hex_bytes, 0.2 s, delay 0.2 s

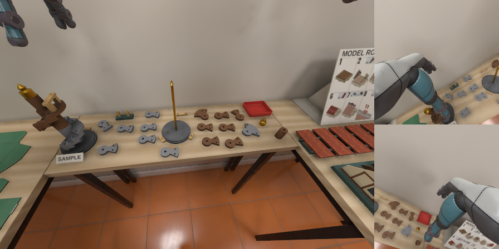R 277 7 385, 0 100 -1, -6 1 100, 119, tips 21 -14 152, 30 130 154, 6 130 155. L -288 58 324, 0 100 -1, 6 -1 -100, 119, tips 21 14 152, 30 -130 154, 6 -130 154. Base. Camera 432, 0 74 68, 100 0 0

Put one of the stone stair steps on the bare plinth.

8008008008008008000008008008008008008008008008008008008008008008000008008008008008008008008008005827B2839
